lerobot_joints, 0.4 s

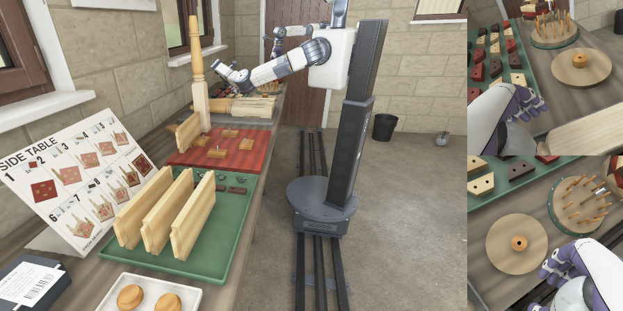R joints 108 49 -102 103 -83 86 -85, 511 -189 996, -37 39 -84, 65 -53 -54, 33, tips 15 23 124, 21 71 126, 4 71 125, -13 71 122, -28 73 109. L joints 62 20 -48 56 92 -82 -31, 626 83 875, -38 -20 -91, -46 89 0, 74, tips 15 -2 125, 21 -91 126, 4 -92 126, -12 -91 122, -27 -94 108. Torso joints 648. Base. Camera -453 1360 1284, 59 -66 -47, -76 -65 -3
{"right_j1.pos": 107.9, "right_j2.pos": 48.5, "right_j3.pos": -101.9, "right_j4.pos": 103.5, "right_j5.pos": -83.0, "right_j6.pos": 85.9, "right_j7.pos": -84.6, "right_grip.pos": 34, "right_thumb_x.pos": 15.3, "right_thumb_y.pos": 22.9, "right_thumb_z.pos": 124.3, "right_index_x.pos": 20.8, "right_index_y.pos": 70.7, "right_index_z.pos": 125.7, "right_middle_x.pos": 3.7, "right_middle_y.pos": 70.8, "right_middle_z.pos": 125.2, "right_ring_x.pos": -12.7, "right_ring_y.pos": 70.9, "right_ring_z.pos": 122.1, "right_little_x.pos": -27.9, "right_little_y.pos": 72.8, "right_little_z.pos": 109.1, "left_j1.pos": 62.4, "left_j2.pos": 20.4, "left_j3.pos": -48.2, "left_j4.pos": 56.1, "left_j5.pos": 91.6, "left_j6.pos": -81.9, "left_j7.pos": -30.8, "left_grip.pos": 77, "left_thumb_x.pos": 14.8, "left_thumb_y.pos": -2.3, "left_thumb_z.pos": 124.5, "left_index_x.pos": 21.1, "left_index_y.pos": -91.4, "left_index_z.pos": 125.6, "left_middle_x.pos": 4.1, "left_middle_y.pos": -91.6, "left_middle_z.pos": 125.5, "left_ring_x.pos": -12.4, "left_ring_y.pos": -91.4, "left_ring_z.pos": 121.6, "left_little_x.pos": -27.2, "left_little_y.pos": -93.5, "left_little_z.pos": 107.6, "t1.pos": 647.6, "forward.pos": 0.0, "left.pos": 0.0, "turn_left.pos": 0.0}

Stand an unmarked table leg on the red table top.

{"right_j1.pos": 107.9, "right_j2.pos": 48.5, "right_j3.pos": -101.9, "right_j4.pos": 103.4, "right_j5.pos": -83.0, "right_j6.pos": 85.9, "right_j7.pos": -84.6, "right_grip.pos": 35, "right_thumb_x.pos": 15.2, "right_thumb_y.pos": 23.0, "right_thumb_z.pos": 124.3, "right_index_x.pos": 20.7, "right_index_y.pos": 70.7, "right_index_z.pos": 125.6, "right_middle_x.pos": 3.8, "right_middle_y.pos": 71.1, "right_middle_z.pos": 125.1, "right_ring_x.pos": -12.7, "right_ring_y.pos": 71.0, "right_ring_z.pos": 122.1, "right_little_x.pos": -28.3, "right_little_y.pos": 72.7, "right_little_z.pos": 109.0, "left_j1.pos": 58.6, "left_j2.pos": 21.1, "left_j3.pos": -48.4, "left_j4.pos": 59.0, "left_j5.pos": 90.6, "left_j6.pos": -79.5, "left_j7.pos": -30.9, "left_grip.pos": 71, "left_thumb_x.pos": 14.8, "left_thumb_y.pos": -4.6, "left_thumb_z.pos": 124.5, "left_index_x.pos": 21.1, "left_index_y.pos": -90.3, "left_index_z.pos": 125.6, "left_middle_x.pos": 4.1, "left_middle_y.pos": -90.5, "left_middle_z.pos": 125.5, "left_ring_x.pos": -12.3, "left_ring_y.pos": -90.7, "left_ring_z.pos": 121.6, "left_little_x.pos": -27.3, "left_little_y.pos": -93.0, "left_little_z.pos": 108.3, "t1.pos": 647.5, "forward.pos": 0.0, "left.pos": 0.0, "turn_left.pos": 0.0}
